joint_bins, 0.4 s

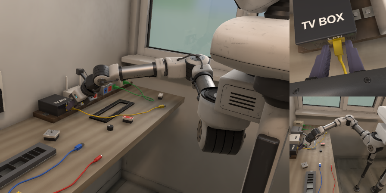R joints 61 104 -98 101 -107 46 46, 891 -85 52, 67 6 -74, 10 -99 1, 27. Torso joints 513. Base. Camera 78 659 519, 49 -80 -35, -83 -55 8

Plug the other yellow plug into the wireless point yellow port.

131 131 131 131 131 130 127 65 128 128 128 128
